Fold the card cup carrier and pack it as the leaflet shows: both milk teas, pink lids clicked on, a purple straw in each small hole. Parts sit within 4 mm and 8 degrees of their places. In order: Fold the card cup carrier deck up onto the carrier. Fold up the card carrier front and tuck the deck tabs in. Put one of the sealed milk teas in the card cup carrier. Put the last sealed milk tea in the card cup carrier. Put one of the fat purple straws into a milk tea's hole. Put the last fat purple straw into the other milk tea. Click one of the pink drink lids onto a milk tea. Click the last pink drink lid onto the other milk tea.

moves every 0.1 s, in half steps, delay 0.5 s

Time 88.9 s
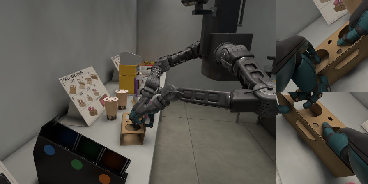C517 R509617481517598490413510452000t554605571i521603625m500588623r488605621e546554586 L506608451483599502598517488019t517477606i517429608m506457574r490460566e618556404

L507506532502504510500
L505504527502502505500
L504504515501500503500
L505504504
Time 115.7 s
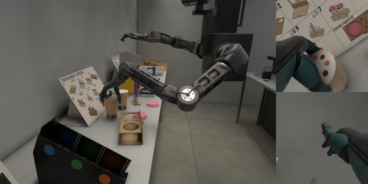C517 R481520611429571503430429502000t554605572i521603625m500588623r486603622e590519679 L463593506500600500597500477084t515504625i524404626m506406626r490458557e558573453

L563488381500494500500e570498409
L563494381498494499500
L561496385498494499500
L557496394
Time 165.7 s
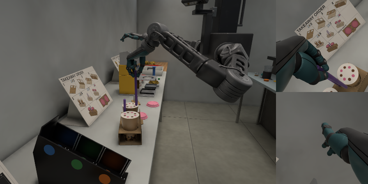C517 R481520610429570503430429502000t554605572i521603625m500588623r486603622e590519679 L499549466498600502589502454001t515461624i524448624m506442625r490457556e586545408

Lt498493498i500501500m500508496
hold
L501504498499500502500i499500500
L504512500499500506500t498491497
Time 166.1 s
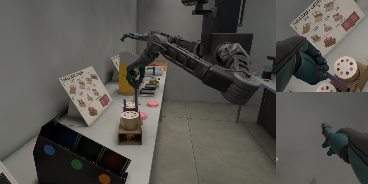C517 R481520611429570503430429502000t554605572i521603625m500588623r486603622e590519679 L499560465498600502589502454001t515461624i523447625m506442626r490457556e591546406

L507520499498500510500
L507522499498500510500
L504520500499500506500
L502516501
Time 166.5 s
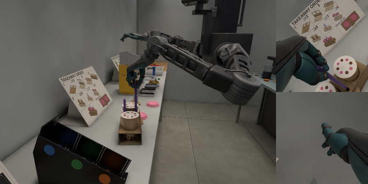C517 R481520611429570503430429502000t554605572i521603625m500588623r486603622e590519679 L499561465498600502589502454002t515462624i524448625m506443625r490457556e591546406

L500512500
hold
hold
hold
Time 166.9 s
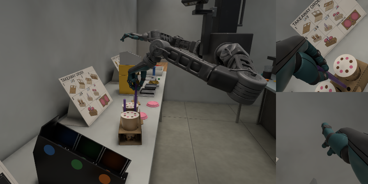C517 R481520610429570503430429502000t554605572i521603625m500588623r486603622e590519679 L500564465493600500589506454002t514462624i523447625m507442625r490457556e596545404

L497500501499500497500
L497500501498500495500
L498500504499500493500
L498500504501500494500
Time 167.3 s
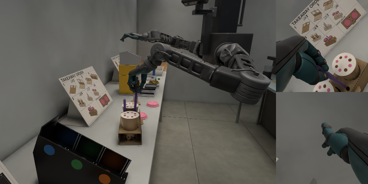C517 R481520610429570503430429502000t554605572i521603625m500588623r486603622e590519679 L500567465492600500589508454002t514462624i523447625m507442625r490457556e597545404

L499500502500500496500
hold
hold
L501508498
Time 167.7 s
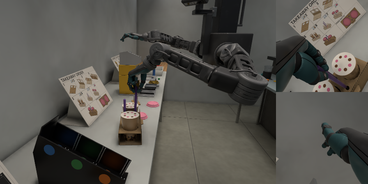C517 R481520611429570503430429503000t554605572i521603625m500588623r486603622e590519679 L500567465494600500589505454002t514462624i523447625m507442625r490457556e596545405

L501514498
L501518498
L500516500
hold
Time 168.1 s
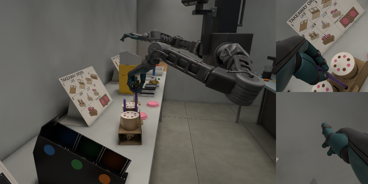C517 R481519610429570503430429502000t554605572i521603625m500588623r486603622e590518679 L500567466497600500589503454002t514462624i523447625m507442625r490457556e594546405

hold
L500500500
hold
L500504500
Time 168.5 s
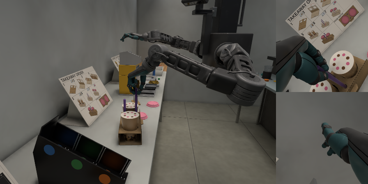C517 R481520610429570503430429502000t554605572i521603625m500588623r486603622e590519679 L500569465497600500589503454002t514462624i523447625m507442625r490457556e595547405

L500520500t499490497m499509496
L500540500
L500552500
L500552500
L500542500
L500528500
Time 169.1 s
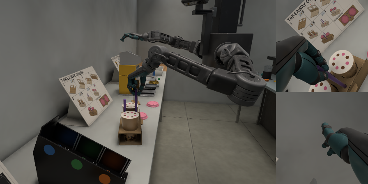C517 R481520610429570503430429502000t554605572i521603625m500588623r486603622e590519679 L500570465497600500589503454002t514462624i523447625m507442625r490457556e595547405

L498514499
hold
hold
Lt499490496i500501499
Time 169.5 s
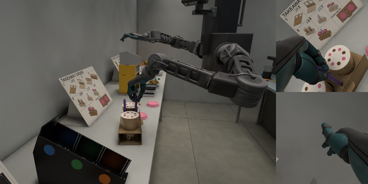C517 R481520610429570503430429502000t554605572i521603625m500588623r486603622e590519679 L500579466497600500589503454002t514462624i523447625m506442625r490457556e597548405

Lt499492498m500507497
Lt500498499i500501500m500502499
Lt500501500i500499500m500499500
Lt500503500i500496501m500497500
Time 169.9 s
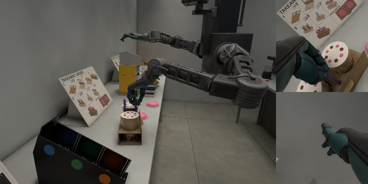C517 R481519610429570503430429502000t554605572i521603625m500588623r486603622e590518679 L500583465497600500589503454002t514462624i523447625m506442625r490457556e598549405

Lt500505500i500494500m500495500
Lt500518499i501483500m500483499r500502504
Lt500528500i500473500m500475500r500503506
Lt500535500i500464501m500469501r500502508
Lt501531500i499466500m500468500
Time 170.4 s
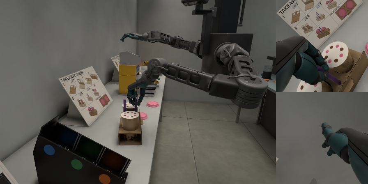C517 R481520610429570503430429502000t554605572i521603625m500588623r486603622e590519679 L500583465497600500589503454003t515462624i523447625m506441625r490457556e598549405

Lt501521498r500500504
Lt500512498
Li500496499r500500502
hold
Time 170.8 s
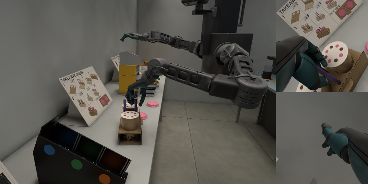C517 R481520610429570503430429502000t554605572i521603625m500588623r486603622e590519679 L500583465497600500589503454035t515478624i524431625m506426625r490459559e598549405

hold
hold
hold
L501496498
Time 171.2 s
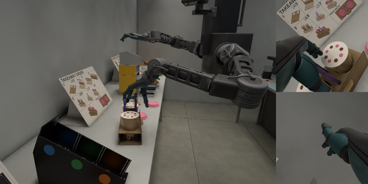C517 R481519610429570503430429502000t554605572i521603625m500588623r486603622e590519679 L500583465497600500589503454096t515510624i523397625m506394625r490460565e598549405

L502482501
L501462503
L501440512
L501430525500502500500
L507450565501506498500
L510478604500508496500
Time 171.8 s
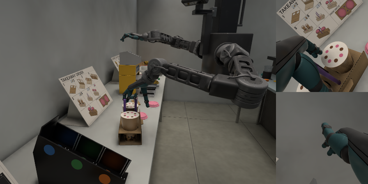C517 R481520610429570503430429502000t554605572i521603625m500588623r486603622e590519679 L500583465497600500589503454096t515512623i523395624m506394625r490460566e598549405

L514510626500510496500
L513530628499510497500
L512554621499508497500
L511568612501508498500
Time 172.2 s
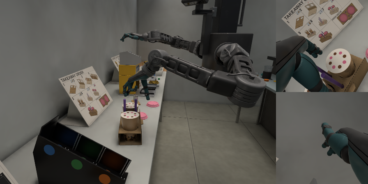C517 R481520610429570503430429503000t554605572i521603625m500588623r486603622e590518679 L500573468497600500589503454096t515512623i523395624m506394625r490460566e595548406

L508588586501506498500
L506600558501504498500
L504596529500502500500e513530510
L502582510
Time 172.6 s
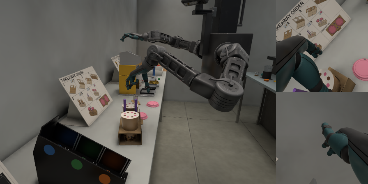C517 R481519611429570503430429502000t554605572i521603625m500588623r486603622e590518679 L503572491499600500586501448096t515512623i523395624m506394625r490460566e581557415

L500560500
L500540500
L500520500
hold
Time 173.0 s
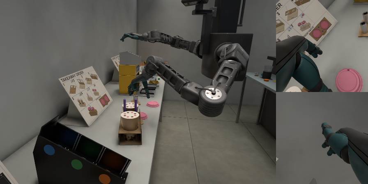C517 R481519611429570503430429502000t554605572i521603625m500588623r486603622e590518679 L505589509500600500583500445096t515512623i523395624m506394625r490460566e575567425

hold
hold
L501520503
L503540508
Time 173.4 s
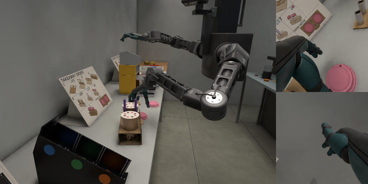C517 R481520610429570503430429502000t554605572i521603625m500588623r486603622e590519679 L505602510500600500583500444096t515512623i523395624m506394625r490460566e578570425

L504558511
L505560509
L502558505
L501548503
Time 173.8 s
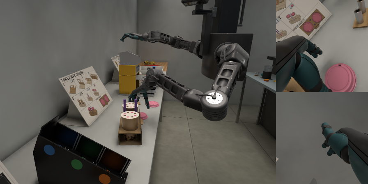C517 R481519610429570503430429502000t554605572i521603625m500588623r486603622e590519679 L505603510500600500583500444096t515512623i523395624m506394625r490460566e579571425

L500536500
L500524500
hold
hold
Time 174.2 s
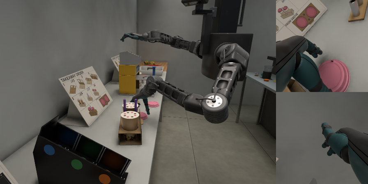C517 R481519611429570503430429502000t554605572i521603625m500588623r486603622e590519679 L506614512500600500583500444096t515512623i523395624m506394625r490460566e581574426

L503510499
hold
Lt500495501i500505501m500507501
Lt500489502i500512501m500513501
